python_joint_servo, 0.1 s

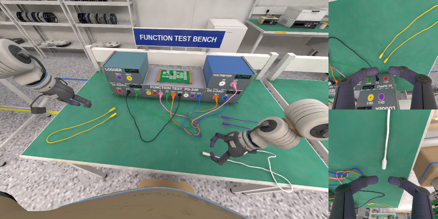R joints 94 54 -111 134 -47 -9 -8, 289 -173 904, 7 46 -89, -99 16 0, 19, tips 0 -18 130, 0 17 131. L joints 142 62 -128 127 -74 9 56, 367 372 1043, 29 -3 -96, 10 99 0, 19, tips 0 18 130, 0 -17 130. Torso joints 518. Base. Camera 96 8 1383, 64 6 -77, 10 -99 0
right.servo_j([1.635, 0.940, -1.936, 2.334, -0.822, -0.159, -0.137])
right.gripper.move(0.019)
right.move_thumb(0.000, -0.018, 0.130)
right.move_index(0.000, 0.017, 0.131)
left.servo_j([2.479, 1.084, -2.230, 2.224, -1.286, 0.152, 0.975])
left.gripper.move(0.019)
left.move_thumb(0.000, 0.018, 0.130)
left.move_index(0.000, -0.017, 0.130)
torso.move(0.518)
base.move(0.000, 0.000, 0.000)

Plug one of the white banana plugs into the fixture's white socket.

right.servo_j([1.634, 0.934, -1.935, 2.330, -0.822, -0.159, -0.134])
right.move_thumb(0.000, -0.019, 0.130)
right.move_index(0.000, 0.018, 0.130)
left.move_index(0.000, -0.017, 0.131)
